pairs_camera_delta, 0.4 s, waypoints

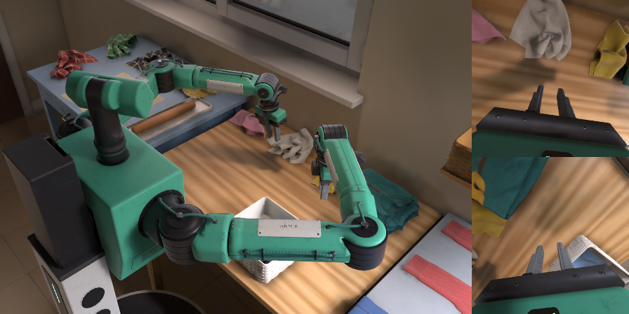R 270 107 1422, 0 78 62, -1 62 -78, 28. L 135 -76 1650, 16 76 63, 67 39 -63, 28. Base. Camera 1114, 0 -78 -62

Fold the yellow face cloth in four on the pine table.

R: position x=+1 y=+11 z=-15 rotation rx=-0.2 ry=+3.4 rz=+2.6 | L: position x=+129 y=+97 z=-40 rotation rx=+4.1 ry=-1.1 rz=+0.9
